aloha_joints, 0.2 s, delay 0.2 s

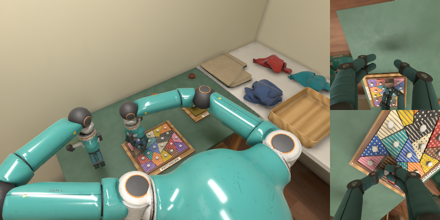R joints 120 8 -75 73 -89 92 33, 406 177 59, -3 -5 -100, -53 -85 6, 3, tips 0 -10 144, 12 9 146, -12 10 146. L joints 113 112 -81 132 -72 85 52, 351 348 127, -5 -1 -100, 99 12 -5, 40, tips 0 29 145, 12 -28 146, -12 -28 146. Torso joints 376. Base. Camera -152 219 882, 65 -20 -73, -30 -95 -1
[1.975, 1.949, -1.409, 2.311, -1.261, 1.489, 0.916, 0.31, 0.000, 0.029, 0.145, 0.012, -0.028, 0.146, -0.012, -0.028, 0.146, 2.097, 0.138, -1.311, 1.281, -1.550, 1.614, 0.571, 0.02, 0.000, -0.010, 0.144, 0.012, 0.009, 0.146, -0.012, 0.010, 0.146, 0.376, 0.000, 0.000, 0.000]

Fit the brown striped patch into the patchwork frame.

[1.965, 1.981, -1.411, 2.314, -1.263, 1.484, 0.908, 0.32, 0.000, 0.029, 0.145, 0.012, -0.028, 0.146, -0.012, -0.028, 0.146, 2.077, 0.133, -1.328, 1.284, -1.569, 1.590, 0.594, 0.00, 0.000, -0.005, 0.142, 0.012, 0.004, 0.144, -0.012, 0.006, 0.144, 0.376, 0.000, 0.000, 0.000]
